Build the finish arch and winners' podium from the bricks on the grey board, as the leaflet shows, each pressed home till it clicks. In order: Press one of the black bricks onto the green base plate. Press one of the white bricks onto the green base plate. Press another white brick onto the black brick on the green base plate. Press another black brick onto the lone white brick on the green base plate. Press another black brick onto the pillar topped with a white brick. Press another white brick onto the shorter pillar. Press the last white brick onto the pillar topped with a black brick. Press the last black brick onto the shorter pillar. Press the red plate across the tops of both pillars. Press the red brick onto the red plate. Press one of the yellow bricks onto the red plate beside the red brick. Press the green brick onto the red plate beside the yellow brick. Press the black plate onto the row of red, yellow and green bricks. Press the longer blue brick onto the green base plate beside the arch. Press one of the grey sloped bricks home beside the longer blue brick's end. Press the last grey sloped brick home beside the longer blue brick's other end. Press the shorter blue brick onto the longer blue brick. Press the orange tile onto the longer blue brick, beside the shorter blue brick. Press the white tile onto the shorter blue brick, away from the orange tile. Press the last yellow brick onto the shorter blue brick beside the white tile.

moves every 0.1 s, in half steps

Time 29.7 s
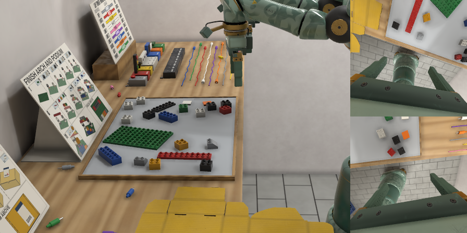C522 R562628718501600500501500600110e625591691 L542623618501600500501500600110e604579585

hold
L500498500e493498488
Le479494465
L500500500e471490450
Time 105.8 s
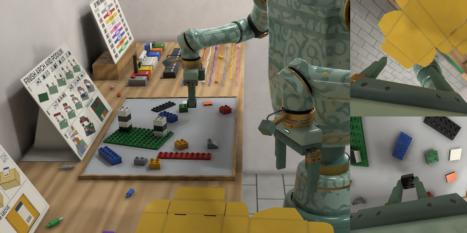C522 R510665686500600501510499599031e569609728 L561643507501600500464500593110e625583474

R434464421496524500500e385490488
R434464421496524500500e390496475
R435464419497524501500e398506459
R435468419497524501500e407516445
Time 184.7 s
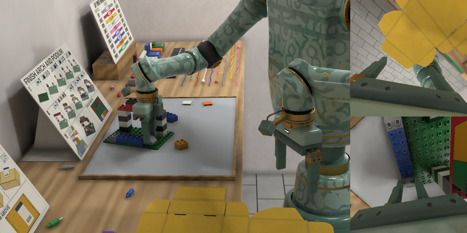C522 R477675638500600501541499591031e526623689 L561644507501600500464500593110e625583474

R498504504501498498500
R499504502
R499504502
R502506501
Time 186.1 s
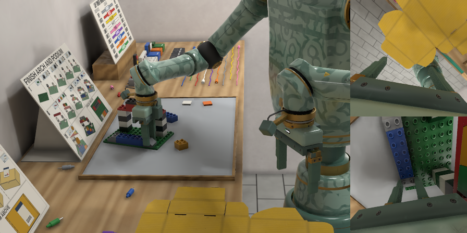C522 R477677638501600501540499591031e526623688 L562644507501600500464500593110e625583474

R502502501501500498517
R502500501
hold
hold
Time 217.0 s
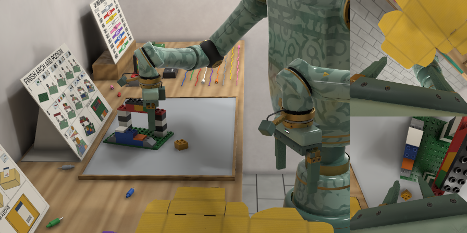C522 R479665640499600500495500600048e528623691 L561644507501600500464500593110e625583474

R599500466501442498500e531516515
R587508469501448498500e530516508
R572518475501456498500e530518503
R547524485501472498500e528518498
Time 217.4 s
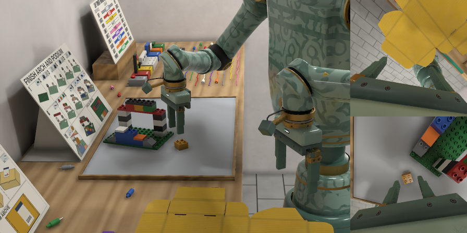C522 R500667633499600500455499589048e534627694 L561644507501600500464500593110e625583474

R523524494501486498500
R508518497
R503512499498498499500
R500506500
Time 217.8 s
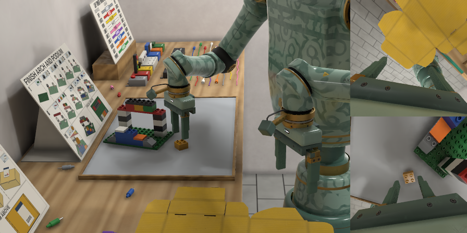C522 R501670633500600500451500587048e538629693 L561644507501600500464500593110e625583474

hold
hold
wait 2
R503508504
R505520504
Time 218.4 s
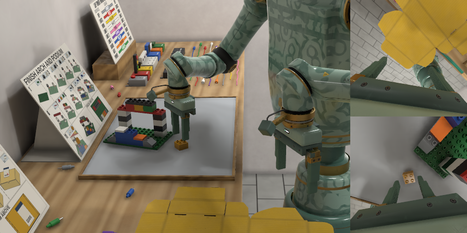C522 R501672633500600500451500587048e538629693 L561644507501600500464500593110e625583474

R503526504
R502528501
R502524501
R500516500
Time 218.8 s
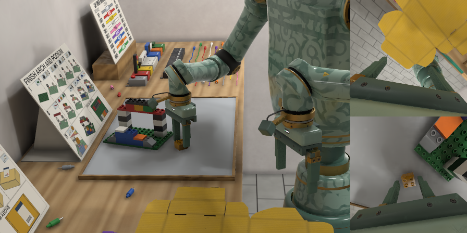C522 R502677633500600500451500587048e541631693 L561644507501600500464500593110e625583474

R500510500
R500504500500500500460
R500500500500500500460
R500500500500500500469
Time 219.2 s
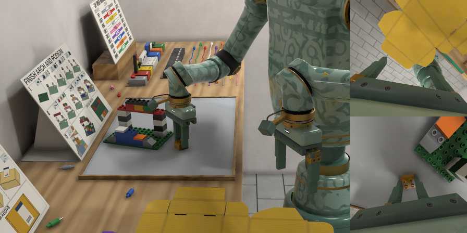C522 R502679633500600500451500587031e542631692 L561644507501600500464500593110e625583474

hold
R499496502500502500500
R487484505500508500500
R471470508500518500500
R448460515500536500500e470488492
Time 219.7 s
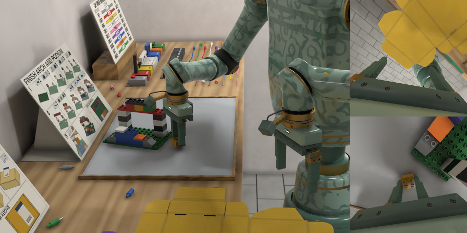C522 R498675634500600500458500591031e539630692 L561644507501600500464500593110e625583474

R429456521500552500500
R422456522500558500500
R421458524500558500500
R420458523497558501500
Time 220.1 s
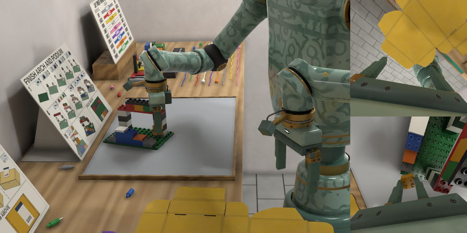C522 R484667638500600500493500600031e529625690 L561644507501600500464500593110e625583474

R420462523497556501500
R427478522500550500500e465482476
R438494518500542500500
R462508510499526502500
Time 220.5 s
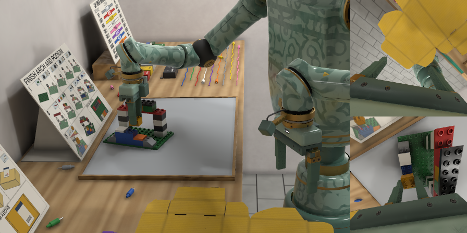C522 R466661643501600500536500593031e521620685 L561644507501600500464500593110e625583474

R487518505501510503500
R499518502
R500512500
R501506498
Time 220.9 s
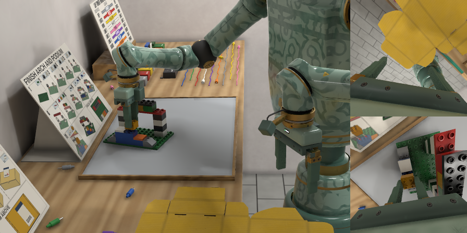C522 R463664644500600500541500591031e521621684 L561644507501600500464500593110e625583474

R502502501500500500500
hold
hold
R500500500
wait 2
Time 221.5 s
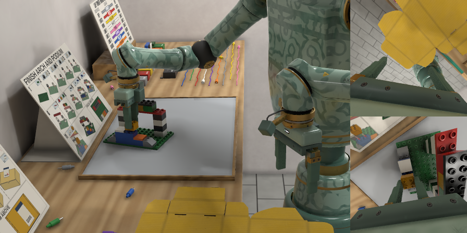C522 R463665644500600500541500591031e522621684 L561644507501600500464500593110e625583474

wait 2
R499500502
R496502503
R495502502
R497504501
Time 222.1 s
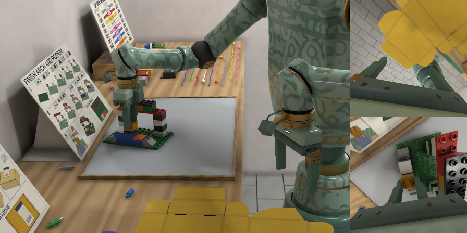C522 R463665644500600500541500591031e521621684 L561644507501600500464500593110e625583474

R499504502
R499504502503500499500
R500504500
R500506500500500500500
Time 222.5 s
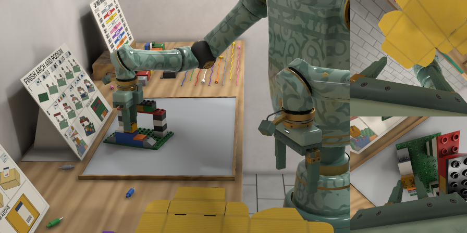C522 R462667644500600501541499591031e521621683 L561644507501600500464500593110e625583474

R500510500
R502514501
R502518501
R502518501
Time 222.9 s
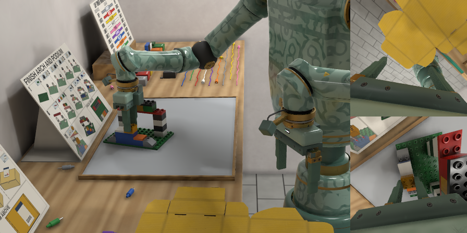C522 R462668644500600501541499591031e521621683 L562644507501600500464500593110e625583474

R502516501
hold
hold
R502508501
R502502501501500498517
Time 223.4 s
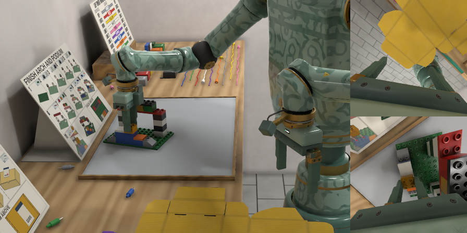C522 R462668644500600501541499591031e521621683 L562644507501600500464500593110e625583474

R502500501
hold
hold
R502494501
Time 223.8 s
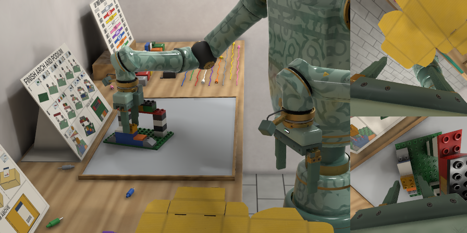C522 R463668644501600501541499591048e521621683 L561643507501600500464500593110e625583474

R509476500
R521454497
R546438493499502502500
R567428491
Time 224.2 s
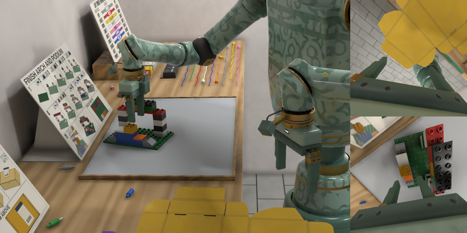C522 R468659643499600501541499591048e522619688 L561644507501600500464500593110e625583474

R580428488e491450569
R584432488499498497540e483436567
R588434488499498497540e480428559
R589434486499500497540e477420551
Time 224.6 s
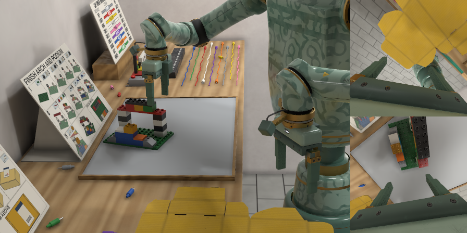C522 R488642640498600501541500591092e519607701 L561644507501600500464500593110e625583474

R590438489499500497522e480424537
R589446490e481436524
R573472491e488458514
R550500493e497484505
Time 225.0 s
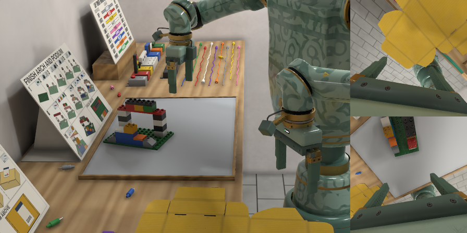C522 R505633639499600501541500591110e515594707 L561643507501600500464500593110e625583474

R524506496
hold
R503500499
hold
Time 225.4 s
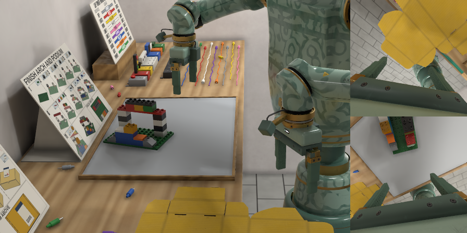C522 R506634638500600501541499591110e515594708 L561644507501600500464500593110e625583474

R502500501
hold
hold
hold
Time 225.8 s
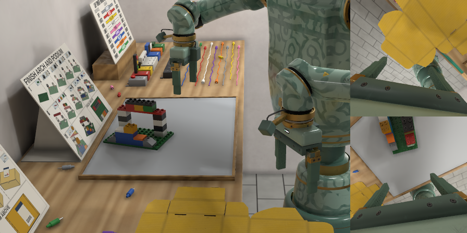C522 R507634638500600501541499591110e515594708 L561644507501600500464500593110e625583474

done
